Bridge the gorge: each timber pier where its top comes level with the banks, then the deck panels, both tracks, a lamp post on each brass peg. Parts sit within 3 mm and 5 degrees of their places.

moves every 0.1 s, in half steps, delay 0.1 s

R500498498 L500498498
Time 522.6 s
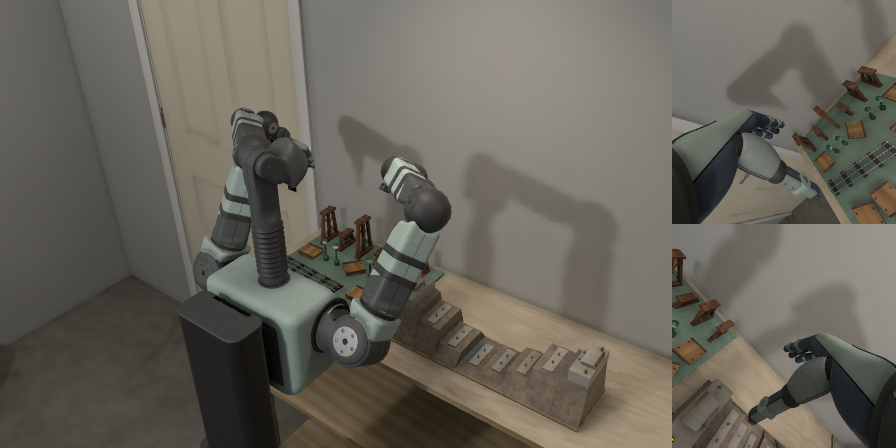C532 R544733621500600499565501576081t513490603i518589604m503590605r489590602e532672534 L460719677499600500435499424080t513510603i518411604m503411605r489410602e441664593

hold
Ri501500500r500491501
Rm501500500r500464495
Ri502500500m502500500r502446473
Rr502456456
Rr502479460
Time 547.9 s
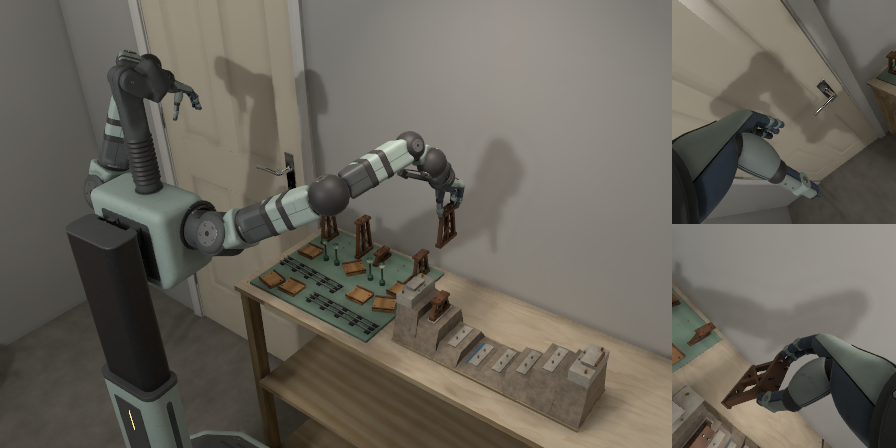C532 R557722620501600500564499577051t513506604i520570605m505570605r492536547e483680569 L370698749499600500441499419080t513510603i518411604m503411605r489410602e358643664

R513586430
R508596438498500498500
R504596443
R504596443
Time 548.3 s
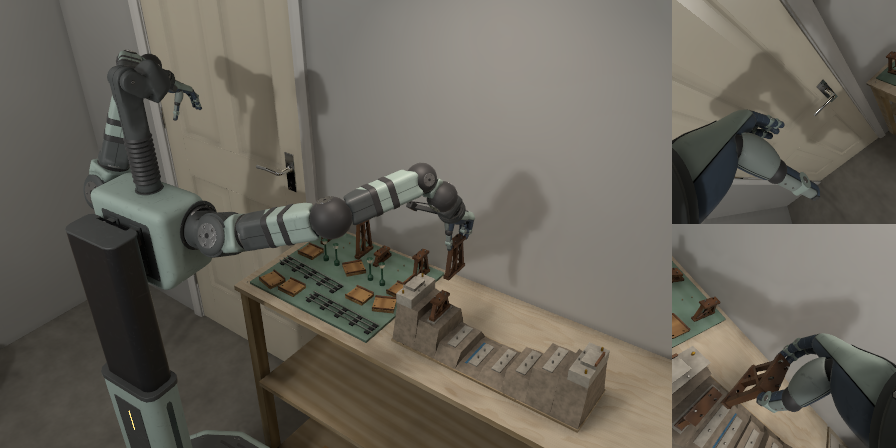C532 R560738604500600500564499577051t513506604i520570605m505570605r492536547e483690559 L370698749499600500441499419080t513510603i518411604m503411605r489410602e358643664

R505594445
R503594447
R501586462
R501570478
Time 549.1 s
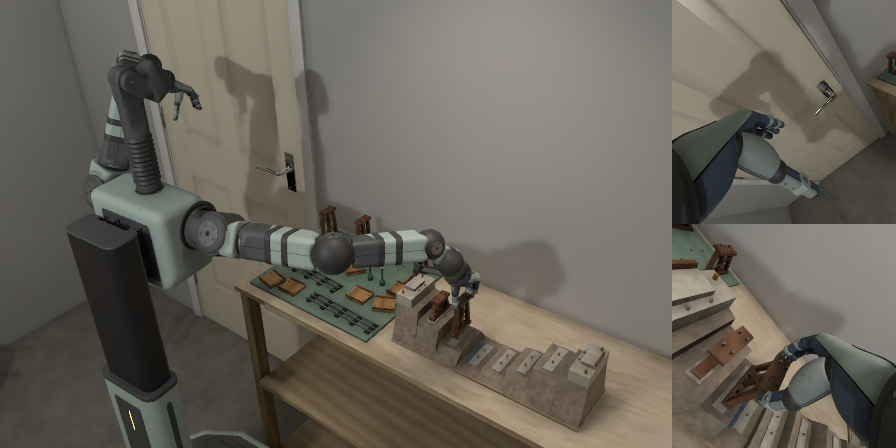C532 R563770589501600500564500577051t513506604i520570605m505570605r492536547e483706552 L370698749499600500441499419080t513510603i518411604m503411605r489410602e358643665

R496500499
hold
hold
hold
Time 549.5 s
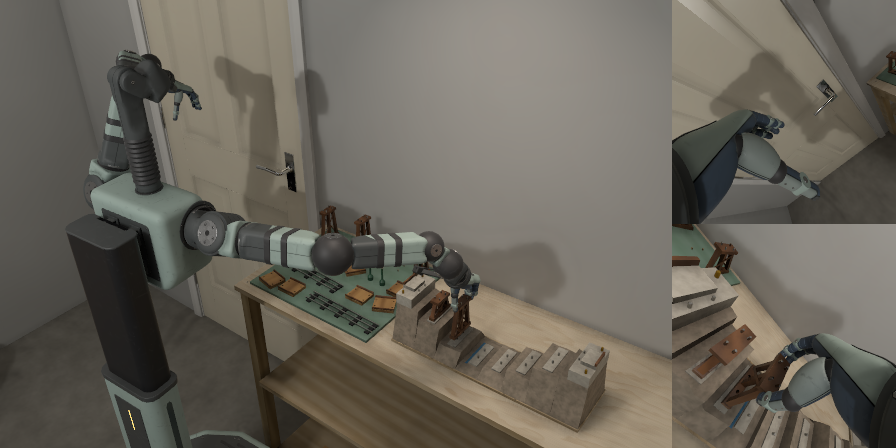C532 R563771589501600500564499577051t513506604i520570605m505570605r492536547e483706552 L370698749499600500441499419080t513510603i518411604m503411605r489410602e358643665

hold
hold
R494496501
R492496501
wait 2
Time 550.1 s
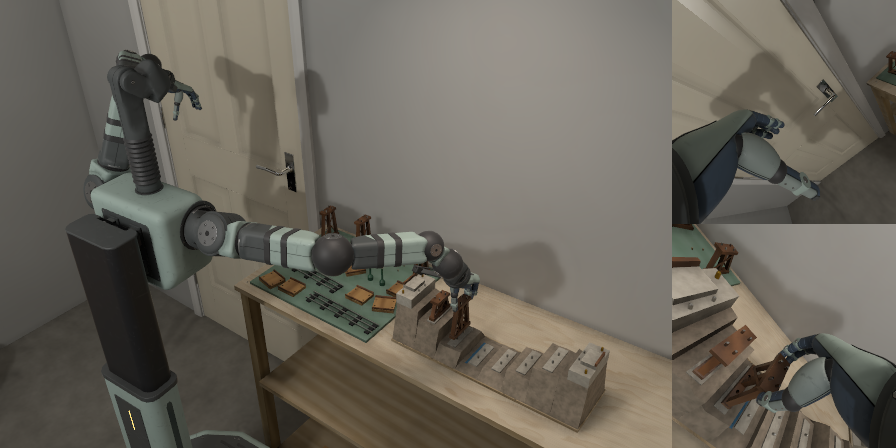C532 R562771590501600500564499577051t513506604i520570605m505570605r492536547e483706551 L370698749499600500441499419080t513510603i518411604m503411605r489410602e358643664

hold
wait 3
R498498498
R499500496
R499504494
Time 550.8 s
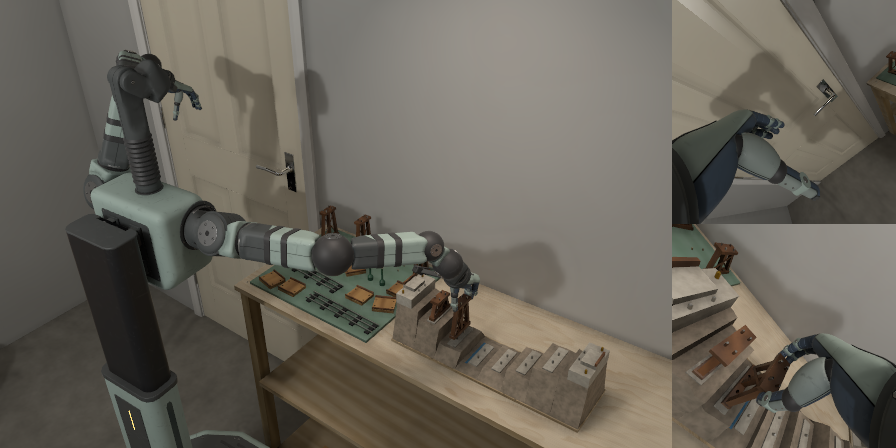C532 R563771590501600500564499577051t513506604i520570605m505570605r492536547e483706552 L370698749499600500441499419080t513510603i518411604m503411605r489410602e358643664

R497508496
R498508498
R496508499
R496508499
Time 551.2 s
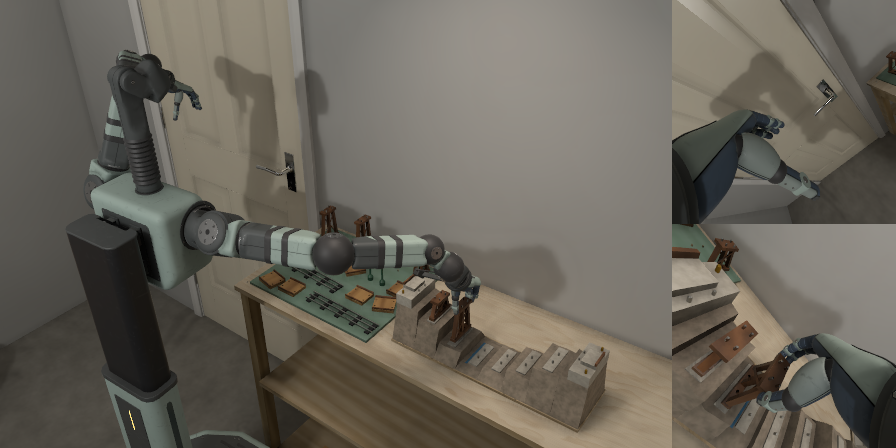C532 R563773589501600500564500577051t513506604i520570605m505570605r492536547e484706552 L370698749499600500441499419080t513510603i518411604m503411605r489410602e358643664

R494506499
R496502499
hold
hold
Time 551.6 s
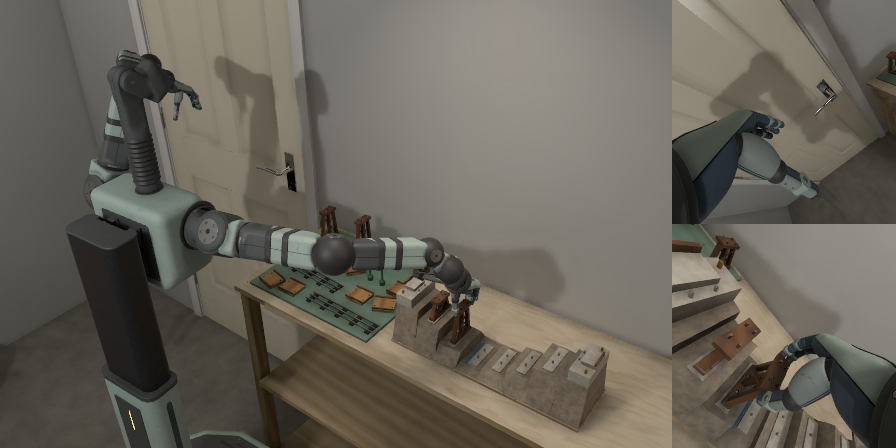C532 R563775589501600500564499577051t513506604i520570605m505570605r492536547e484707552 L370698749499600500441499419080t513510603i518411604m503411605r489410602e358643664

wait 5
R496500499t501506500i500497500m500497500
Rt500501500i500499500m500499500
Rt500499500i500501500m500501500
Ri500501500m500501500
R496498499t500499500i500501500m500501500
Rt500499500i500502500m500501500
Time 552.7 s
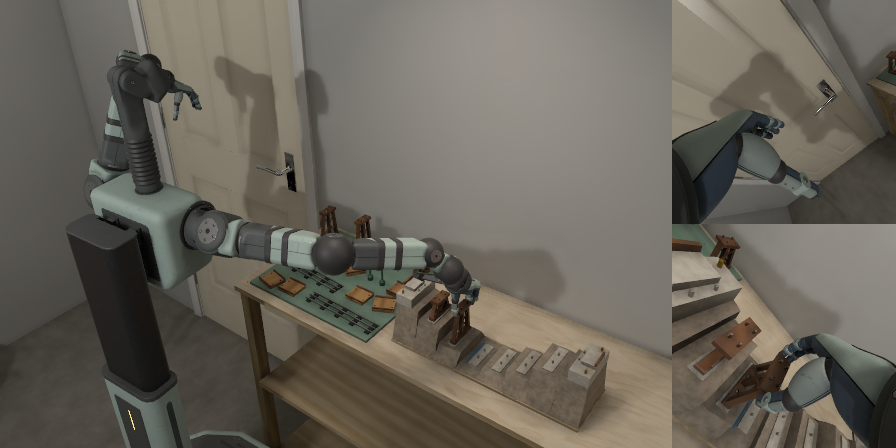C532 R563775589501600500564499577055t513504604i520572605m505572605r492536547e484707552 L370698749499600500441499419080t513510603i518411604m503411605r489410602e358643664

Rt500495500i500505500m500505500
Rt500493500i500508500m500509500r500499504
Rt500495500
Rr500499504
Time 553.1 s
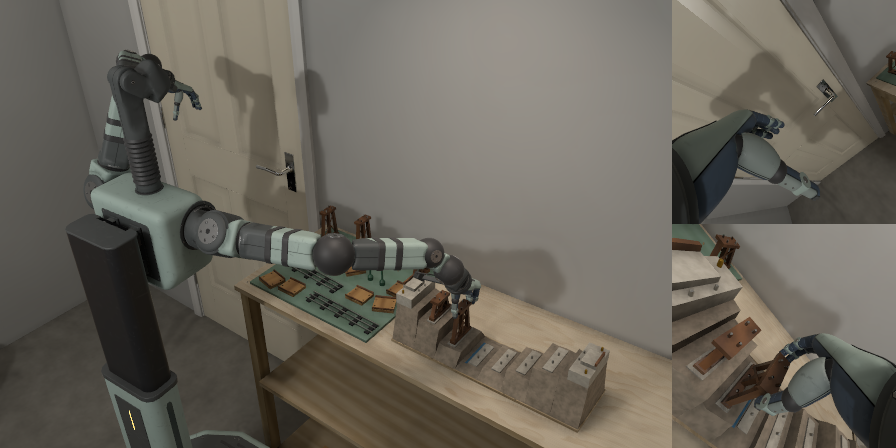C532 R563775589501600500564499577063t513500604i520577605m505576605r492536547e484707552 L370698749499600500441499419080t513510603i518411604m503411605r489410602e358643664

Rm500501500r500499505
hold
R494484503r500499504
R491462507r500500502
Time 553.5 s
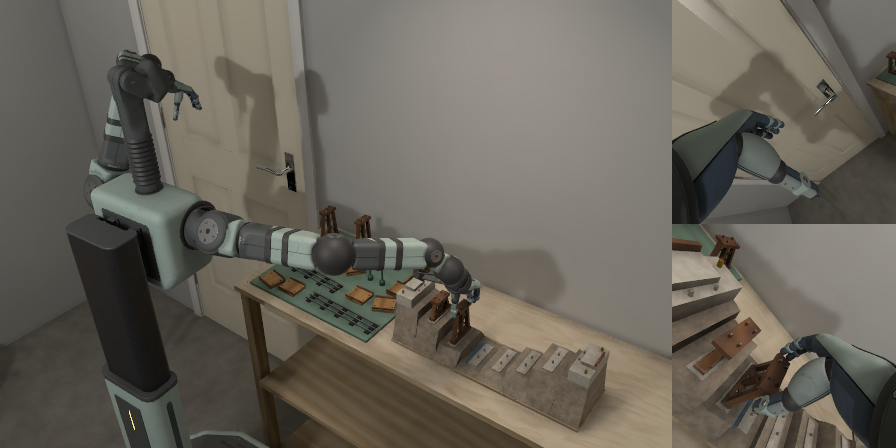C532 R563775589501600500564499577070t513498604i520580605m505581605r492534553e484707552 L370698749499600500441499419080t513510603i518411604m503411605r489410602e358643664

R478448527
R456452559
R440462581
R436476590
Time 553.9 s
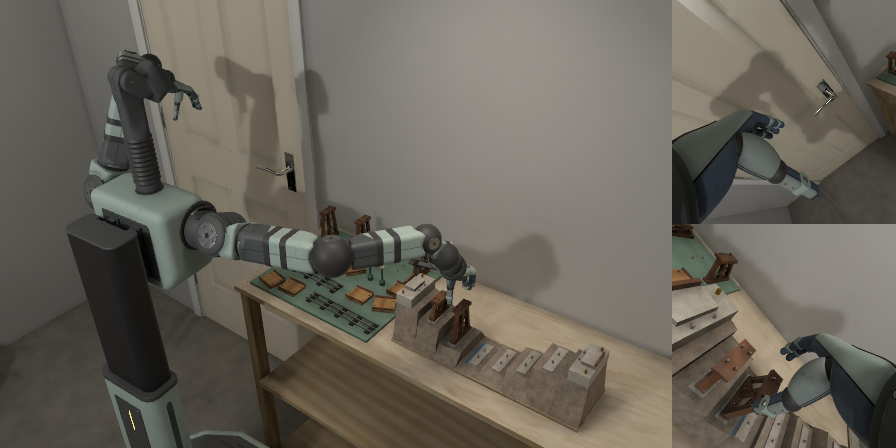C532 R559767595501600500564499577070t513498604i520580605m505580605r492534555e482707550 L370698749499600500441499419080t513510603i518411604m503411605r489410602e358643665

R434486594
R434492596e508484511
R434496594e509472521
R434502594e512464531
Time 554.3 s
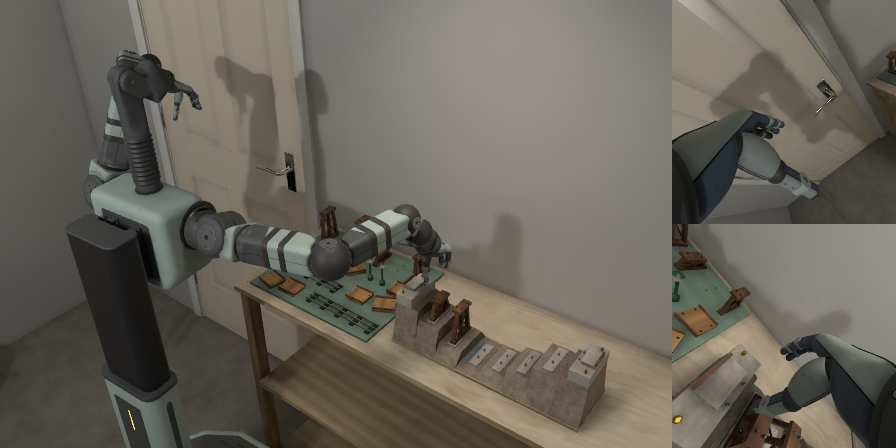C532 R547763615501600500564499576070t513498604i520580605m505580605r492534555e482707549 L370698749499600500441499419080t513510603i518411604m503411605r489410602e358643665

R436500596
R434506596
R435506598
R436506596
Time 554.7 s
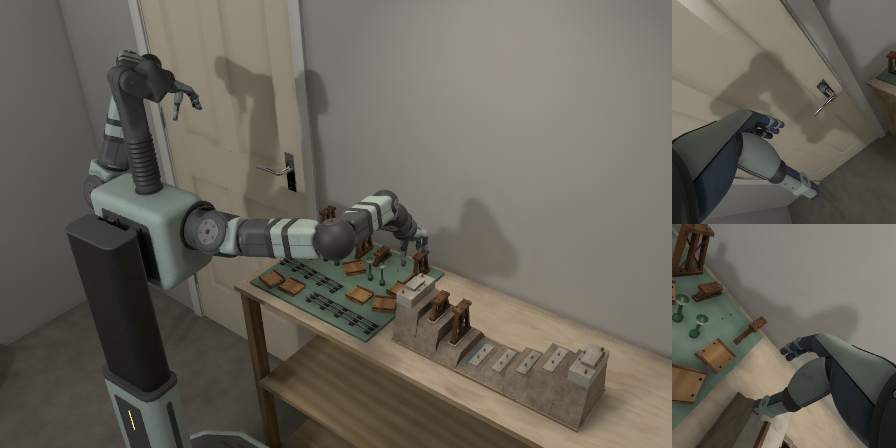C532 R533765636501600500564500577070t513498604i520580605m505580605r492534555e485698558 L370698749499600500441499419080t513510603i518411604m503411605r489410602e358643664

R438504593
R434504596
R434504596
R434504596
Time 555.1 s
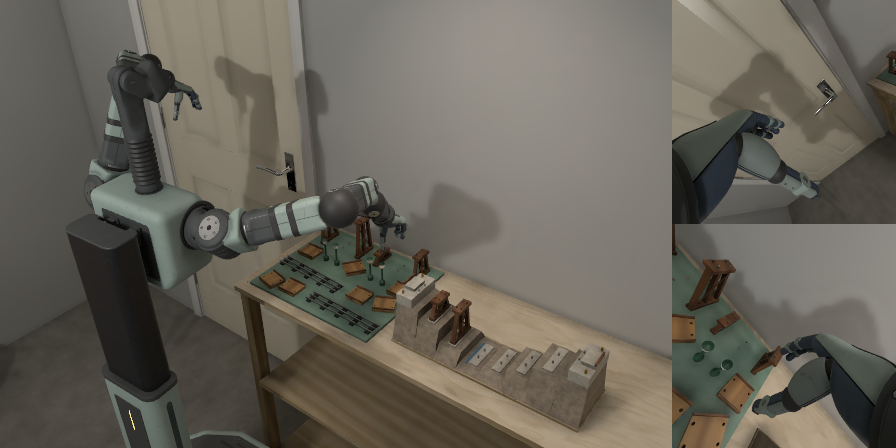C532 R520767657500600500564500577070t513498604i520580605m505580605r492534555e488689576 L370698749499600500441499419080t513510603i518411604m503411605r489410602e358643664

R436504594
R436504596
R436504596e480500604
R436504596
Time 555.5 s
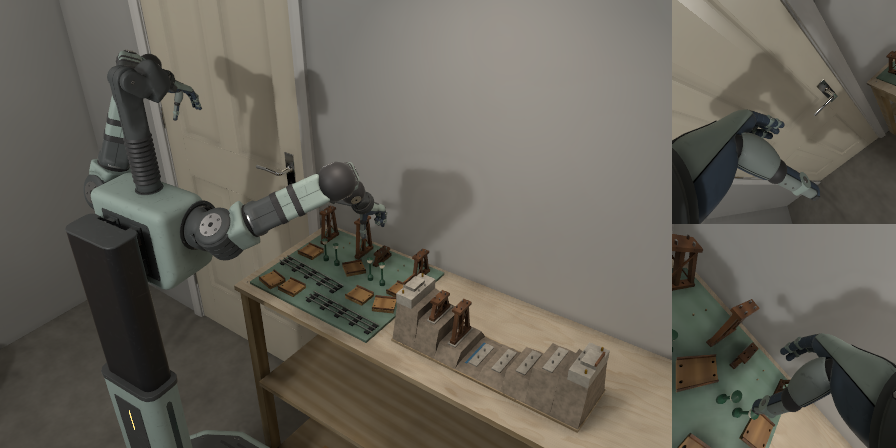C532 R507769677500600500564500577070t513498604i520580605m505580605r492534555e486685597 L370698749499600500441499419080t513510603i518411604m503411605r489410602e358643664

R436504594
R436504594
R436506594
R436508594
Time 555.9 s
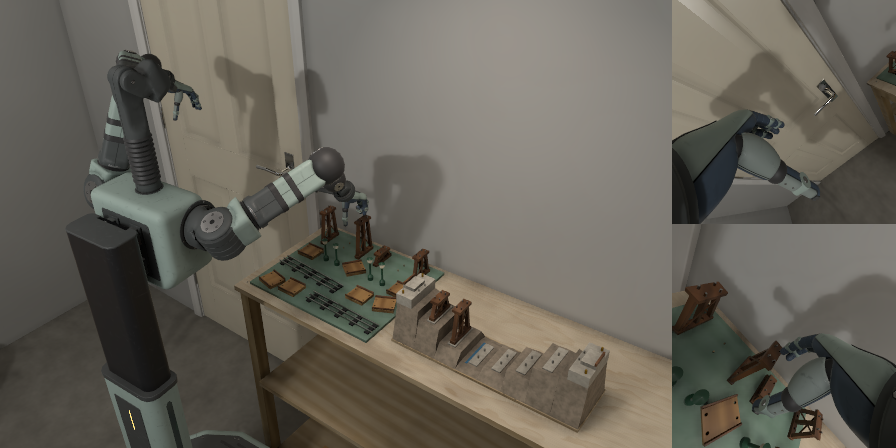C532 R494770698500600500564500577070t513498604i520580605m505580605r492534555e479685618 L370698750499600500441499419080t513510603i518411604m503411605r489410602e358643664

R438508593
R438508593
R443510585
R453512569
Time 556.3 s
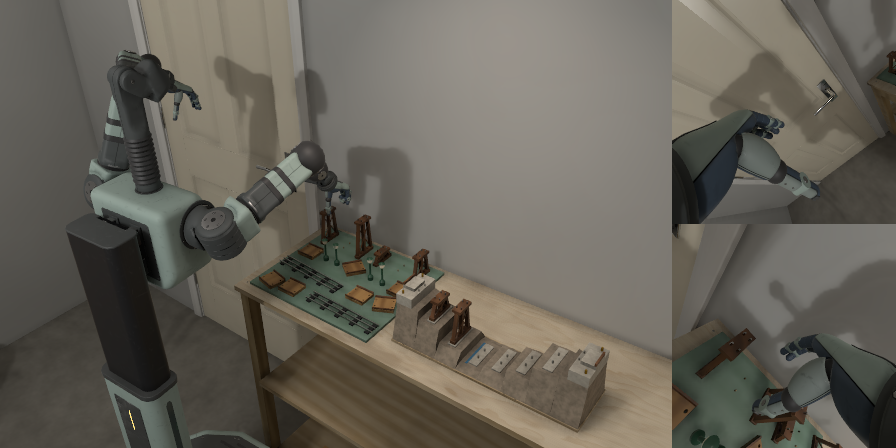C532 R481772719500600500564500577070t513498604i520580605m505580605r492534555e466690638 L370698750499600500441499419080t513510603i518411604m503411605r489410602e358643664

R468512545
R487514520
R497514505
R502508498
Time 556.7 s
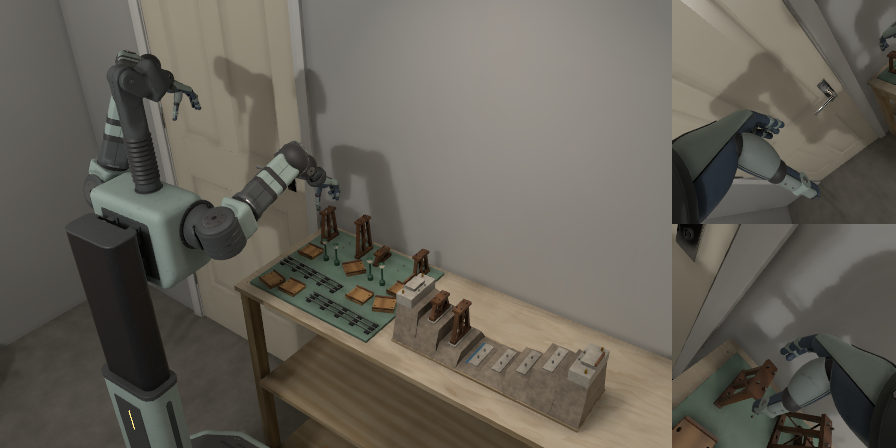C532 R474775730500600500564500577070t513498604i520580605m505580605r492534555e457697647 L369698750499600500441499419080t513510603i518411604m503411605r489410602e358643664

R501502496
hold
hold
hold
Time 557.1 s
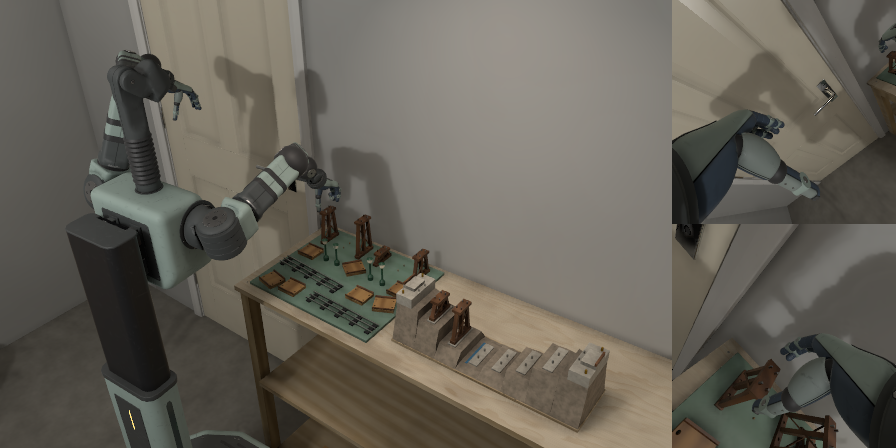C532 R474777730500600500564500577070t513498604i520580605m505580605r492534555e457698648 L370698750499600500441499419080t513510603i518411604m503411605r489410602e358643664

hold
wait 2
R503498494
hold
hold
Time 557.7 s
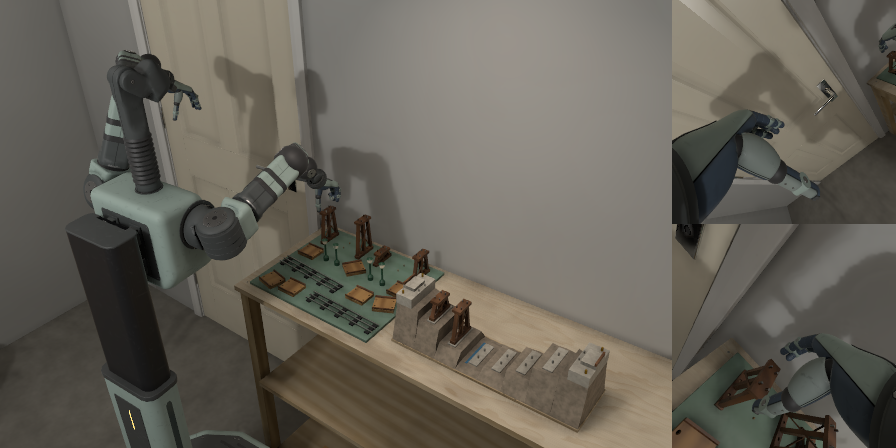C532 R474777730500600500564500577070t513498604i520580605m505580605r492534555e457697647 L369698750499600500441499419080t513510603i518411604m503411605r489410602e358643664

hold
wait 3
R499510496t500505500i500496500m500497500
R499518496t500506500i500495500m500495500
R499522496t500506500i500495500
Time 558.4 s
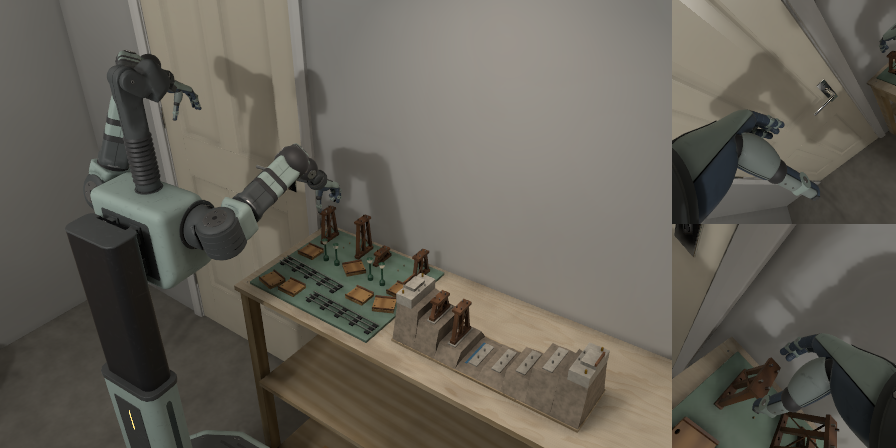C532 R474778730500600500564500577066t513500604i520578605m505579605r492534555e457698647 L369698750499600500441499419080t513510603i518411604m503411605r489410602e358643664

R498520498t500506500i500495500m500495500
R497516496t500506500i500495500m500495500
R497508496t500506500i500495500m500495500
R499502496t499500500i500499500m500495500
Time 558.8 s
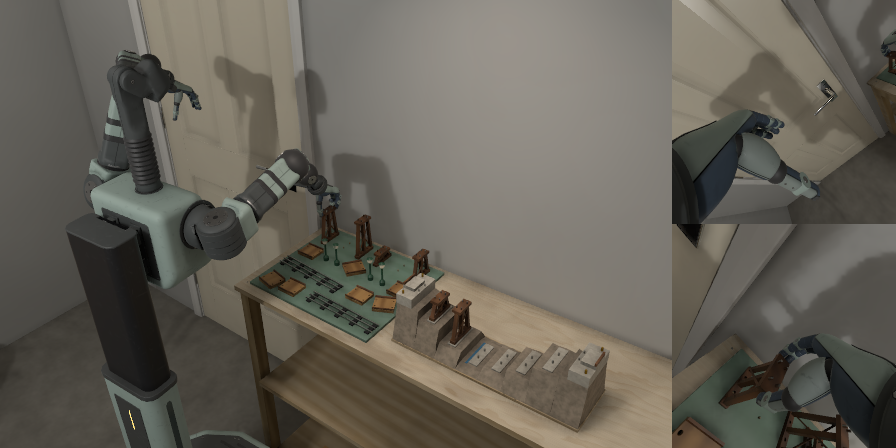C532 R474782730500600500564500577054t513506604i520573605m505573605r492534555e457701648 L370698750499600500441499419080t513510603i518411604m503411605r489410602e358643664

Rt500503500i500499500m500499500
Rt500508500i500497500m500497499r500500499
Rt501514499i500494500m500496499r500500497
Rt501514499m500495499
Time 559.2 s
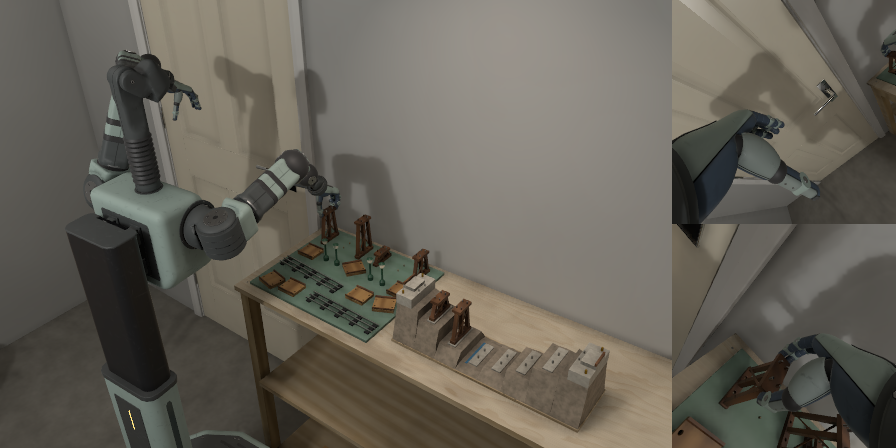C532 R474782730500600500564500577052t512507604i520572605m505572605r492534555e457701648 L369698750499600500441499419080t513510603i518411604m503411605r489410602e358643664

Rt501513499i499492500m500493499
Rt501513499r500500498
Rr500500498
R500494498r500500498e502512502
R500476498e502496498
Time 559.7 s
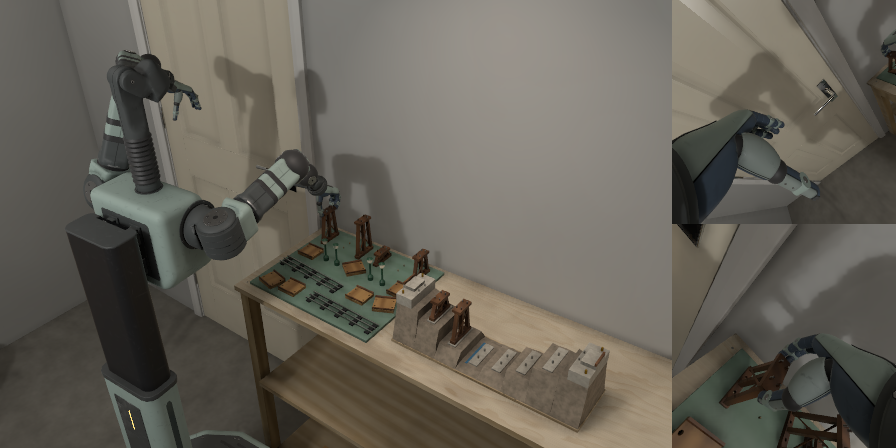C532 R474782730500600500564500577051t513508604i520572605m506572605r492534551e457701648 L369698750499600500441499419080t513510603i518411604m503411605r489410602e358643664

R505452493r500500498e505476493
R521430477
R541418460
R554414450r500501498
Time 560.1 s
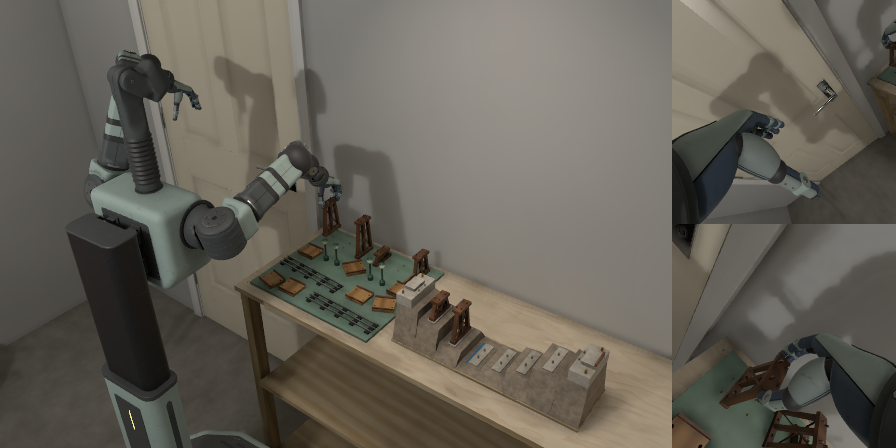C532 R477772727500600500564500577051t513508604i520572605m506572605r492534549e459696645 L369698750499600500441499419080t513510603i518411604m503411605r489410602e358643664

R557412446
R557414446
R557418446
R561426441r500501499
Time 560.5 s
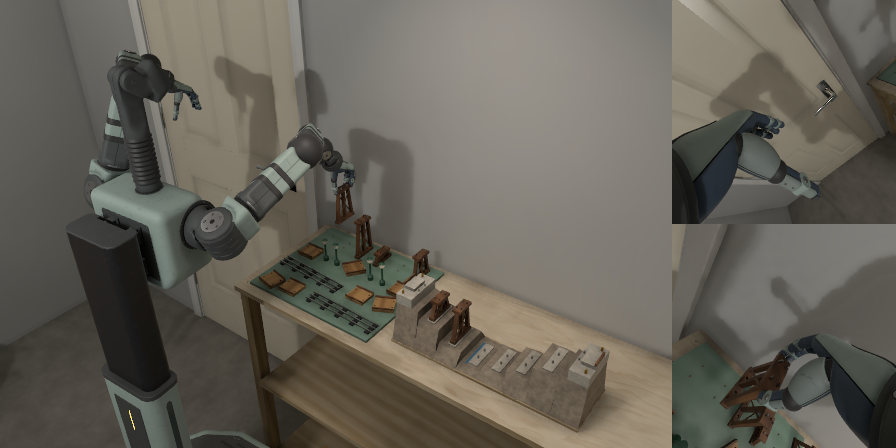C532 R489754717500600500564500577051t513508604i520572605m506572605r492535548e467683633 L370698750499600500441499419080t513510603i518411604m503411605r489410602e358643664

R566436434
R571456426
R571476418
R573492413e540506426
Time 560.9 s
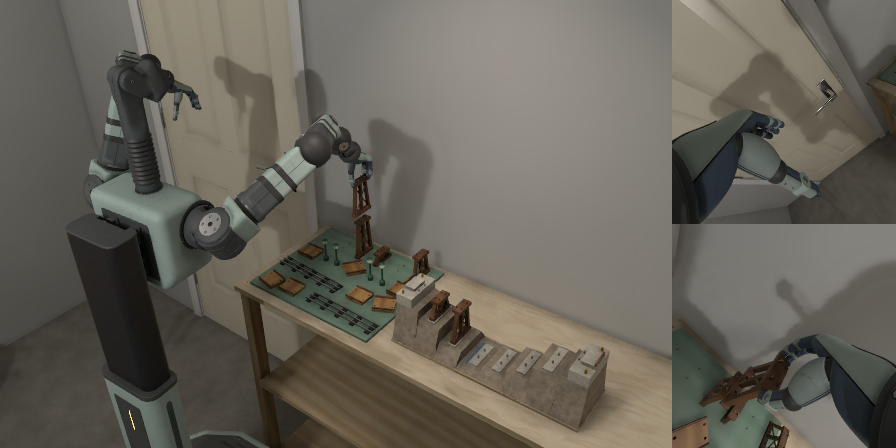C532 R503742702500600500564500577051t513508604i520572605m506572605r492536547e474675619 L369698750499600500441499419080t513510603i518411604m503411605r489410602e358643664

R573498411
R569500412
R566498408
R562496407
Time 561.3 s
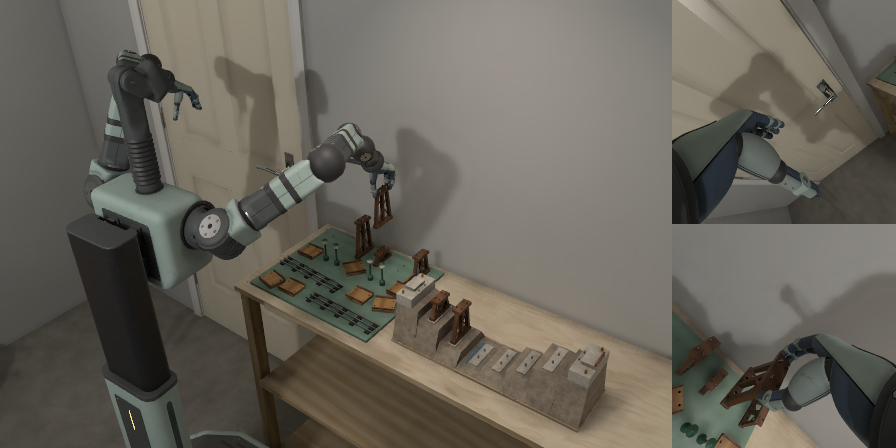C532 R519742684500600500564500577051t513508604i520572605m506572605r492536547e481676602 L370698749499600500441499419080t513510603i518411604m503411605r489410602e358643664

R560496405
R557494403
R557494403
R553494404e508522438
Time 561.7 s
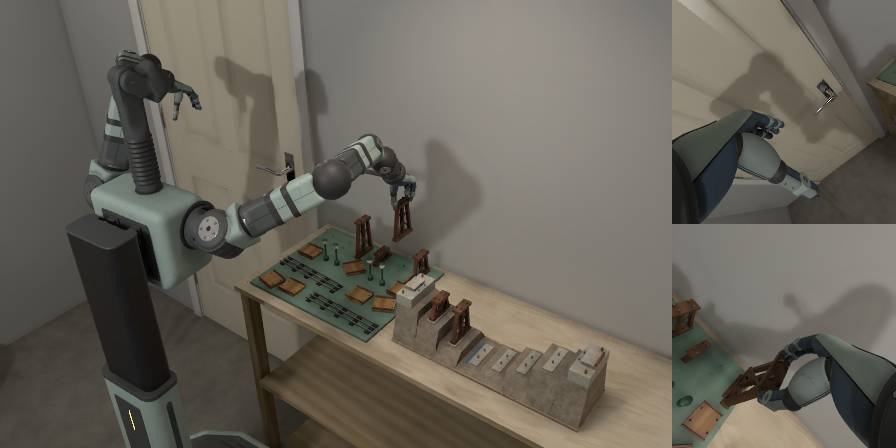C532 R532741664500600500564499577051t513508604i520572605m506572605r492536547e484679585 L370698749499600500441499419080t513510603i518411604m503411605r489410602e358643664

R551494402e506524441
R547494401498500500500e501522445
R547494399
R545496399
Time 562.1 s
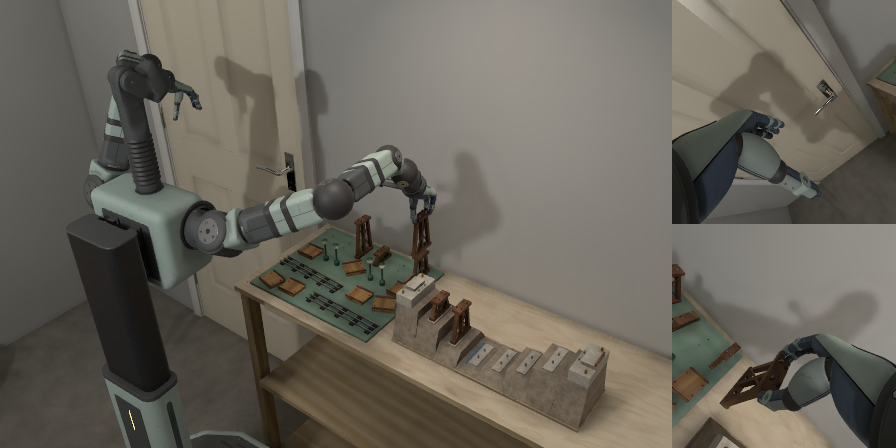C532 R543740643500600500564500577051t513508604i520572605m506572605r492536547e485683571 L370698749499600500441499419080t513510603i518411604m503411605r489410602e358643664

R543494399
R540494398
R538494396
R536496394
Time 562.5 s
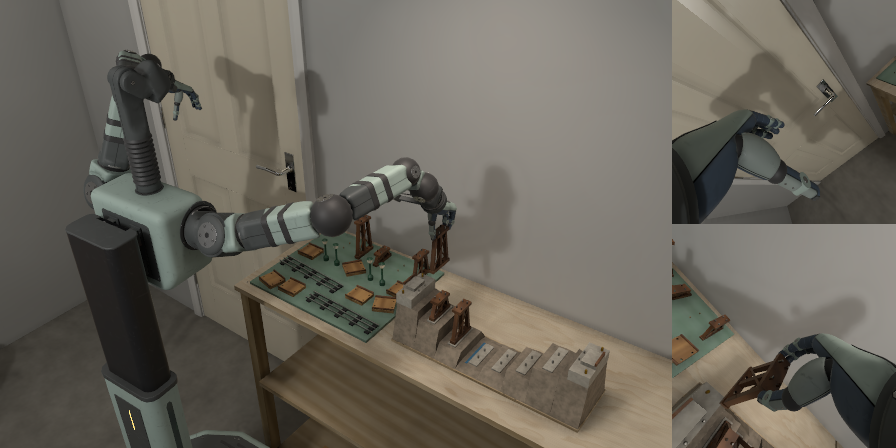C532 R553739621500600500564500577051t513508604i520572605m506572605r492536547e484688562 L370698749499600500441499419080t513510603i518411604m503411605r489410602e357643664

R534496394
R532496395
R531494399
R525494418
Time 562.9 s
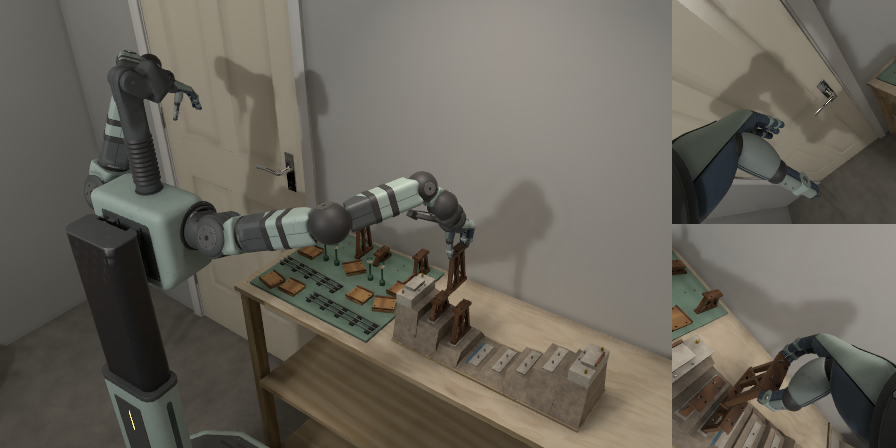C532 R561739598501600500564500577051t513508604i520572605m506572605r492536547e483690557 L370698749499600500441499419080t513510603i518411604m503411605r489410602e357643664

R516496441
R506496469
R501496490
hold
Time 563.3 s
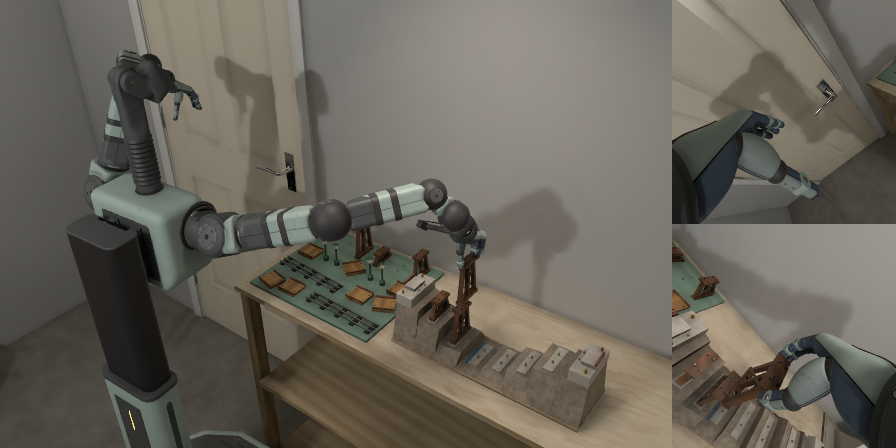C532 R564738588501600500564500577051t513508604i520572605m506572605r492536547e483689559 L370698749499600500441499419080t513510603i518411604m503411605r489410602e357643665

hold
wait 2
R492498501
R490498503
hold
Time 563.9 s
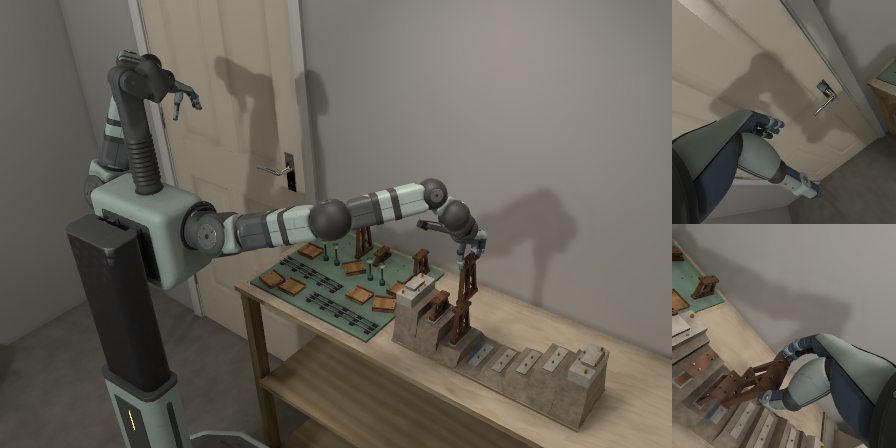C532 R564738588501600499564500577051t513508604i520572605m506572605r492536547e483689559 L370698749499600500441499419080t513510603i518411604m503411605r489410602e357643664

hold
hold
B500496500
B500486500
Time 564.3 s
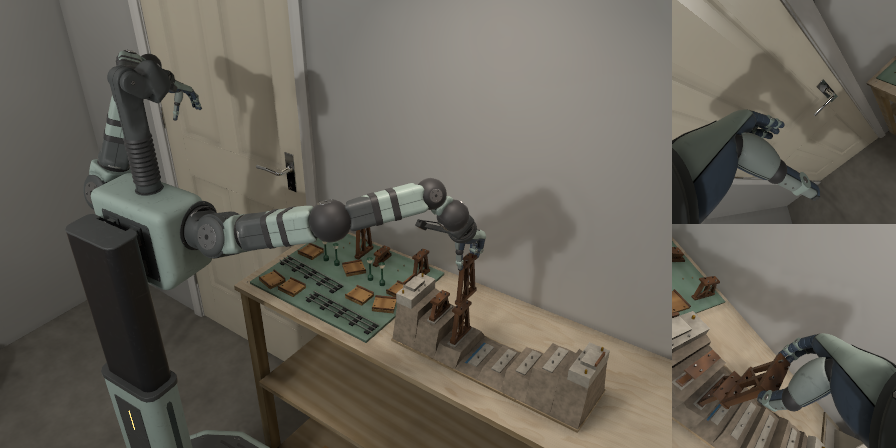C532 R564738588501600499564500577051t513508604i520572605m506572605r492536547e483689559 L370698749499600500441499419080t513510603i518411604m503411605r489410602e357643664

B500473499
B500461499
R509508491502500502500 B501455499
B501453499
